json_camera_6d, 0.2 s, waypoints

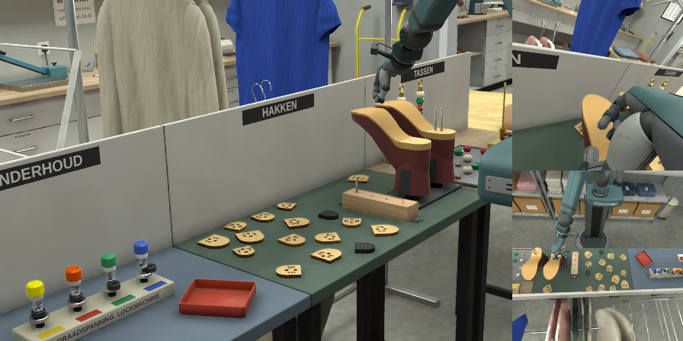R 319 -182 1867, -27 91 32, 2 -32 95, 17, tips 17 25 107, 17 69 108, 6 43 74. Base. Camera 1440, -4 -96 -28
{"arm": {"position": [0.319, -0.182, 1.867], "rotation": [-0.962, -0.265, -0.069, 0.021, -0.323, 0.946], "gripper": 0.017, "thumb": [0.017, 0.025, 0.107], "index": [0.017, 0.069, 0.108], "middle": [0.006, 0.043, 0.074]}, "base": [0.000, 0.000, 0.000]}

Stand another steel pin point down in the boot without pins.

{"arm": {"position": [0.289, -0.135, 1.866], "rotation": [-0.961, -0.251, -0.117, -0.031, -0.321, 0.947], "gripper": 0.017, "thumb": [0.017, 0.025, 0.107], "index": [0.017, 0.069, 0.108], "middle": [0.006, 0.044, 0.074]}, "base": [0.000, 0.000, 0.000]}
